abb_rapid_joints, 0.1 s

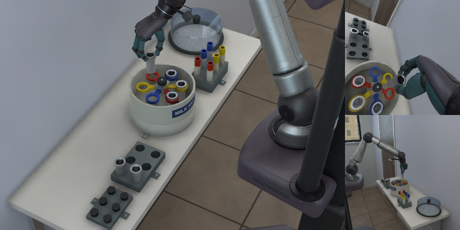R joints 10 33 -6 88 -133 -60 78, 575 -13 242, 0 0 -100, 46 89 0, 27, tips 15 25 124, 24 67 125, 7 67 125, -10 42 56, -22 42 51. Torso joints 716. Base. Camera -320 1060 1365, 43 -56 -71, -80 -60 0
MoveAbsJ [10.4,32.7,-5.6,87.7,-133.4,-60.4,78.3], vmax, fine, tool0;
g_MoveTo 27.2;
Set_thumb [15.3,24.9,124.4];
Set_index [24.1,67.1,125.1];
Set_middle [6.6,67.2,125.4];
Set_ring [-10.1,42.4,55.9];
Set_little [-21.7,41.7,50.7];
Set_torso [716.1];
Set_base [0.0,0.0,0.0];

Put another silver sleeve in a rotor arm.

MoveAbsJ [12.8,39.0,-6.0,83.0,-132.3,-60.8,74.9], vmax, fine, tool0;
g_MoveTo 12.4;
Set_thumb [16.3,43.0,119.4];
Set_index [23.0,59.6,123.1];
Set_middle [6.2,57.5,121.6];
Set_ring [-10.1,42.4,55.8];
Set_little [-21.0,40.8,51.4];
